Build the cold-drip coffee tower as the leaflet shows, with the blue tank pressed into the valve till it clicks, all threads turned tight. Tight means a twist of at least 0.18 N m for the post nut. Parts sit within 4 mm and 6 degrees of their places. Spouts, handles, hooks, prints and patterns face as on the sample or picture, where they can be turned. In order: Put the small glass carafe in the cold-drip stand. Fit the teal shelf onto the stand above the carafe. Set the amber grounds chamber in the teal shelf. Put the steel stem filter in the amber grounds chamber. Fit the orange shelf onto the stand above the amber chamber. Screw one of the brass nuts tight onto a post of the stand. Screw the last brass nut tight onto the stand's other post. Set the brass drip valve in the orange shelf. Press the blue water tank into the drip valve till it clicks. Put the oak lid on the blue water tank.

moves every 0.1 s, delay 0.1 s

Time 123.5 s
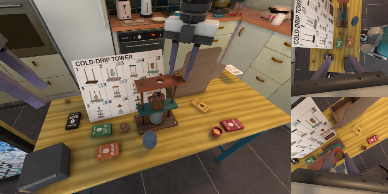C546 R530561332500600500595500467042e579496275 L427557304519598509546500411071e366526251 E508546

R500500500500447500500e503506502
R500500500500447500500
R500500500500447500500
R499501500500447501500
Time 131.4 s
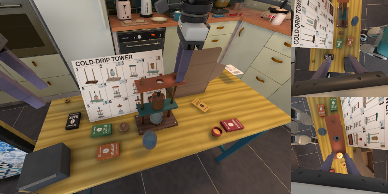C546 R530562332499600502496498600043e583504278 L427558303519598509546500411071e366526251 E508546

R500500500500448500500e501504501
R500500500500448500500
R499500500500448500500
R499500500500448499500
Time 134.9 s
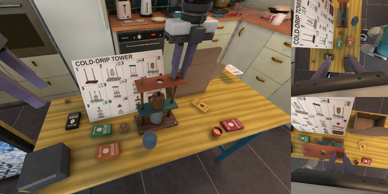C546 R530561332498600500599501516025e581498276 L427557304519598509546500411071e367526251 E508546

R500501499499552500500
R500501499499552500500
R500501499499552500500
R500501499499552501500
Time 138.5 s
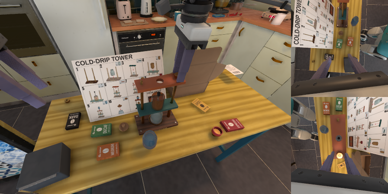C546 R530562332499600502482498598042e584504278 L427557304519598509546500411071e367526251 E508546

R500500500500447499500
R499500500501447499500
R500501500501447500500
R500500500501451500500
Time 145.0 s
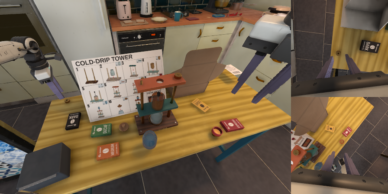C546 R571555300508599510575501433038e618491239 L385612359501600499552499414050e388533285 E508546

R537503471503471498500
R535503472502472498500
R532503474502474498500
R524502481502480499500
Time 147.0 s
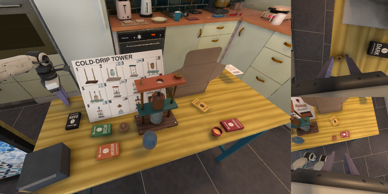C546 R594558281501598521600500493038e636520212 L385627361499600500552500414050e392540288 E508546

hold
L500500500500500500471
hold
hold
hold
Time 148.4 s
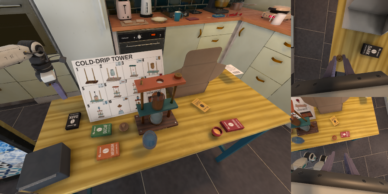C546 R594558281501598521600500493038e636520212 L388614358499600500559500420025e388534285 E508546

R500500500 L529464476500475499500
L532467475499473499500e487483482
L533467475499473499500
L534467476499473499500
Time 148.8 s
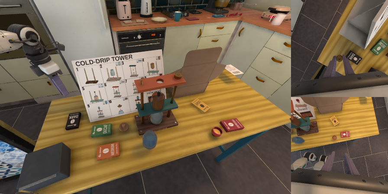C546 R594558281501598521600500493038e636520212 L401598348499600500585501447025e381527277 E508546

L536469477499472499500
L539471479499472499500
L541472481499472500500
L542473483499472500500
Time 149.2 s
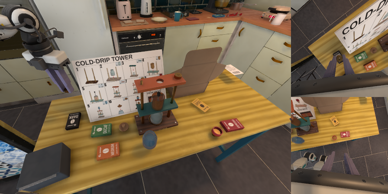C546 R594558281501598521600500493038e636520212 L417585339500600500599500486025e379522274 E508546

L544475485500472499500e511483508
L545477486500471499500
L546479488500472500500
L548481490499472500500
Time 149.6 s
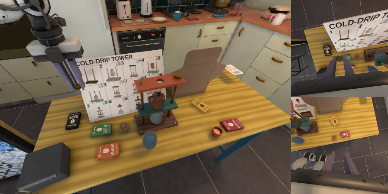C546 R594558281501598521600500493038e636519212 L436574332500600500596500529025e383515277 E508546

L549482492499472499500
L549483492500473499500
L549483493500473499500
L549483493500473500500e534479513
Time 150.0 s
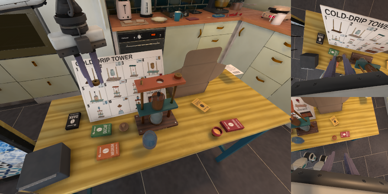C546 R594558281501598521600500493038e636519212 L458566328500600500576500564025e395508285 E508546

L549484493500473500500e537478511
L549484493500473500500
L549483493500473499500
L548483493501473499500
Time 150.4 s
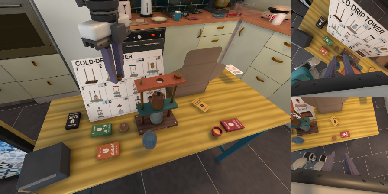C546 R594557281501598521600500493038e636519212 L480559325499600500544501590025e411499290 E508546

L545485493501475500500
L537488494500480500500
L526491496500485499500
L514495498500491499500
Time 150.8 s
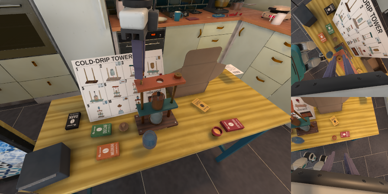C546 R594557281501598521600500493038e636519212 L497553322499600500512500599025e428492292 E508546

L505498499
hold
hold
L499501501
L498503501
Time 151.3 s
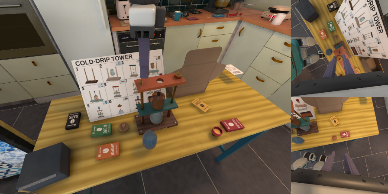C546 R594557281501598521600500493038e636519212 L500552322500600500507500600025e431491292 E508546

L497504501
L496504501
L496504501
L497504501
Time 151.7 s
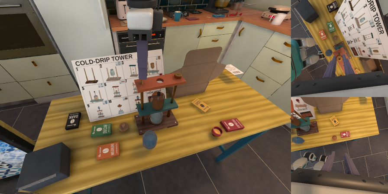C546 R594557281501598521600500493038e636519212 L499553322500600500507500600025e430492292 E508546

L498505501
L498505501
L498505500500500499500
L499505500
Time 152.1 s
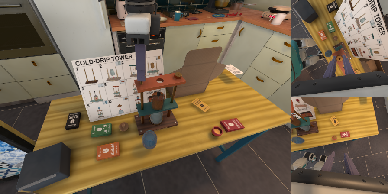C546 R594557281501598521600500493038e636519212 L498556323500600500507500600025e429493293 E508546

L500505500
L500506500
L500506500
L500505500
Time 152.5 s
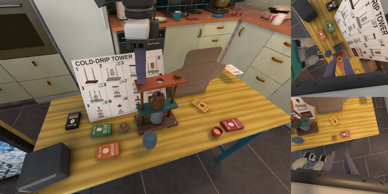C546 R594557281501598521600500493038e636519212 L497558323501600500507500600025e428494293 E508546

L500506500
L500506500
L500505500
hold
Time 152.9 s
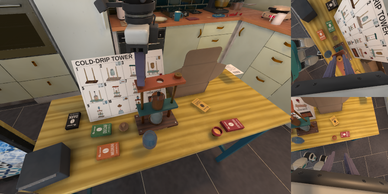C546 R594557281501598521600500493038e636519212 L497560323501600500507500600026e427495293 E508546

L501502501
hold
L500500500
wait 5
L501500500500504500500
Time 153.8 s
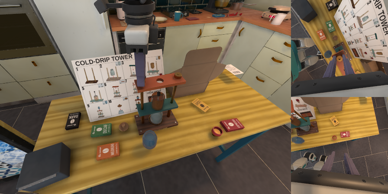C546 R594557281501598521600500493038e636519212 L497560323501600500507500600025e427495294 E508546

L501500500500523500500
L501500500501543500500
L500500500501553500500
L500500500501555500500
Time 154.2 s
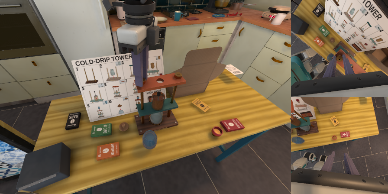C546 R594557281501598521600500493038e636519212 L497560323500600500548500587025e427497295 E508546

L501500501501555500500
L501500501501555500500
L501500501501555499500
L501500501500555499500
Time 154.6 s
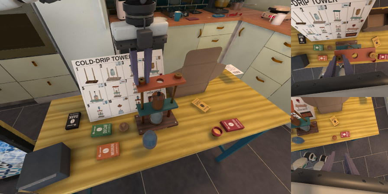C546 R594557281501598521600500493038e636519212 L497561323500600500597500523025e427502297 E508546

L501500501501555500500
L501500501501555499500e499506502
L501500501500555499500
L501500501501555499500
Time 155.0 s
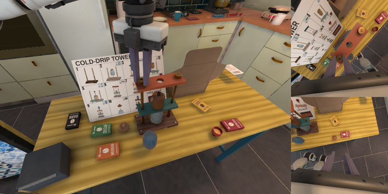C546 R594557281501598521600500493038e636519212 L497560323500600500582500443025e427506299 E508546

L501500501501555499500
L501500500500555500500
L501500500501554500500
L501500500501555499500
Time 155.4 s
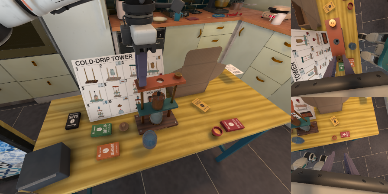C546 R594557281501598521600500493038e636519212 L497560323501600500513500401025e427509300 E508546

L501500500500555500500e500503501
L501500500501555500500e499494498
L501500500501555499500
L501500500500555500500
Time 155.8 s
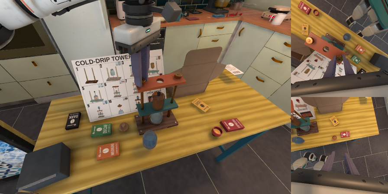C546 R594557281501598521600500493038e636519212 L497561323501600500436500423025e427510301 E508546

L501500500500555500500e501499500
L501500500501555499500e498494498
L501500500501555499500
L501500500500555500500
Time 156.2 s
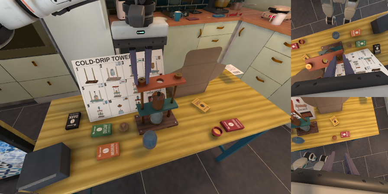C546 R594557281501598521600500493038e636519212 L497561323501600500400501496025e427510301 E508546

L501500500500555500500e500498499
L501500500501551499500
L501500500501532499500e498497499
hold
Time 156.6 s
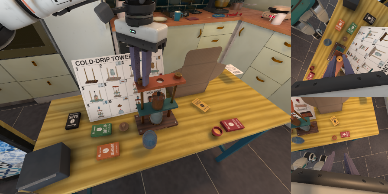C546 R594557281501598521600500493038e636519212 L497561323501600500425501566025e427511301 E508546

L501500500500502500500
hold
hold
L501500500500499500518
L501500500500498500500
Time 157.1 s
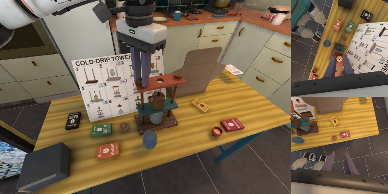C546 R594557281501598521600500493038e636519212 L497561323500600500428500570025e427510300 E508546

hold
L500500500500495500500
L499500500500476500500
L499500501500456500500
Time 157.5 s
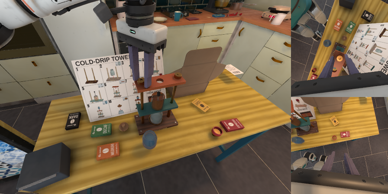C546 R594558281501598521600500493038e636519212 L497561323500600500425500567043e427510300 E508546

L500500501500448500500
L500500500500446500500
L500500499500446500500e499490496
L500500500500446500500
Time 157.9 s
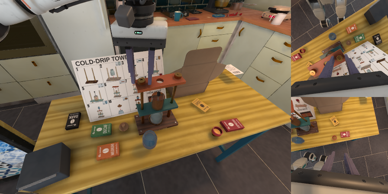C546 R594557281501598521600500493038e636519212 L497561323500600500400500500043e427508300 E508546

L500500500500446499500
L500500500500446499500
L499500500499446500500e500489495
L500500500499446500500
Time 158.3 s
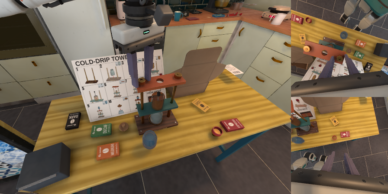C546 R594557281501598521600500493038e636519212 L497561323500600501432501427043e427504298 E508546

L500500500500446500500
L501500500500446500500
L500500500500446500500
L500500500500446500500e502488494
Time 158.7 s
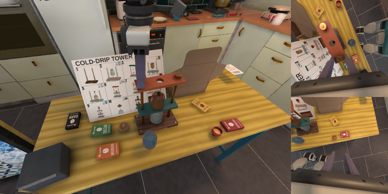C546 R594557281501598521600500493038e636519212 L497561323500600500507500400043e427500296 E508546

L500500500500447500500
L500499500500447500500
L500500500500446500500
L500500500500446500500
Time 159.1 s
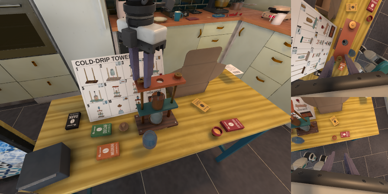C546 R594557281501598521600500493038e636519212 L497561323500600500577500436043e428495294 E508546

L500500500500446500500e504486492
L500500500500446500500
L500500500500446500500
L500500500500446500500
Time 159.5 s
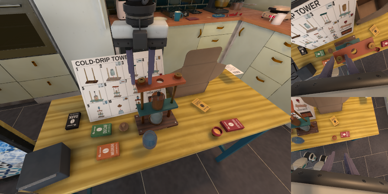C546 R594557281501598521600500493038e636519212 L497561323500600500599500513043e430490291 E508546

L500500500500446500500
L500500500499446500500e508486490
L500500500499447500500
L500499500500450500500
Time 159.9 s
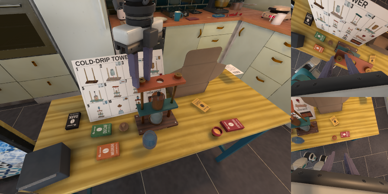C546 R594557281501598521600500493038e636519212 L497561323500600499558500581043e432484287 E508546

L500500499500469500500
L500500500500489500500
hold
hold
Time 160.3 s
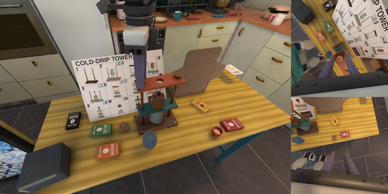C546 R594557281501598521600500493038e636519212 L497561323501600499513500599043e434481284 E508546

L500500500500501500478
L500500500500502500500
hold
L500500500500505500500
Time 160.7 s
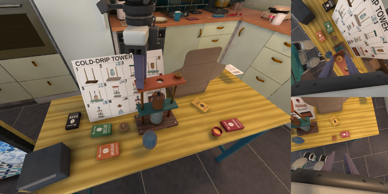C546 R594557281501598521600500493038e636519212 L497561323501600499515500599043e434481284 E508546

L500500500500523500500
L500500500500543500500
L500500500501551500495
L500500501501553499500
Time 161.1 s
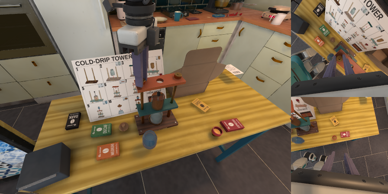C546 R594557281501598521600500493038e636519212 L497561323500600499547501588026e432484286 E508546

L500500501500553499500
L500500501501553499500e495510507
L501500501501553499500
L501500501501553499500
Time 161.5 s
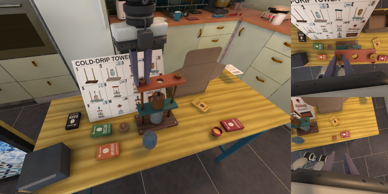C546 R594557281501598521600500493038e636519212 L497561323500600499596500527026e430489290 E508546

L501500501501553499500
L501500501501553499500
L501500501500553499500
L501500501500553499500e497510505
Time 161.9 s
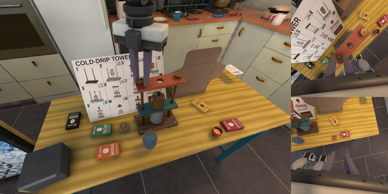C546 R594557281501598521600500493038e636519212 L497561323500600500586500450026e428495293 E508546

L501500501500553499500
L501500501500553499500
L501500500500553498500
L501500500500553498500e497509504
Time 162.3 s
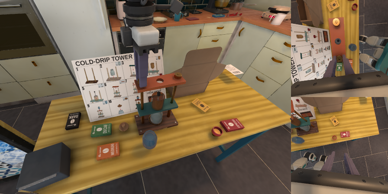C546 R594557281501598521600500493038e636519212 L497561323500600500524500403026e427499296 E508546

L501500500500553499500
L501500500500553500500
L501500500500554499500
L501500500500554499500
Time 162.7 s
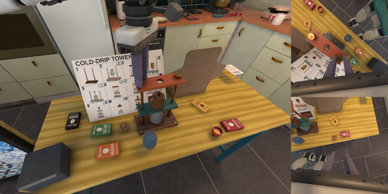C546 R594557281501598521600500493038e636519212 L497561323501600499447500415026e427504298 E508546

L501500500501553499500e500505502
L501500500501553499500
L501500500501553499500
L501500500501553499500
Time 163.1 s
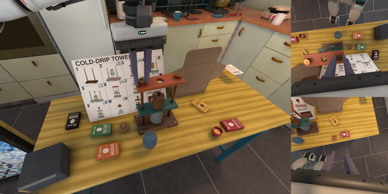C546 R594557281501598521600500493038e636519212 L497561323501600499402500480026e427507299 E508546

L501500500501553499500
L501500500500550499500
L501500500500531499500
hold
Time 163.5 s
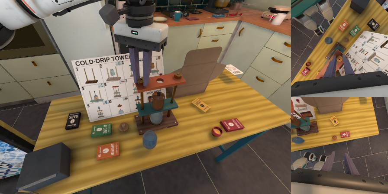C546 R594557281501598521600500493038e636519212 L497561323500600499417501555026e428511301 E508546

hold
L500500500500500500500
hold
L500500500500500499517
hold
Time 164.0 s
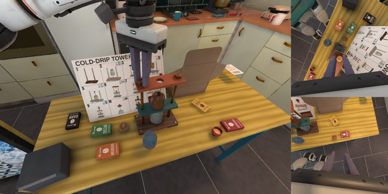C546 R594557281501598521600500493038e636519212 L497561323500600499422501563025e428511301 E508546

L500500500500499500500
L500500500500498500500
L500500500500495500500
L500500500500477500500e499494498
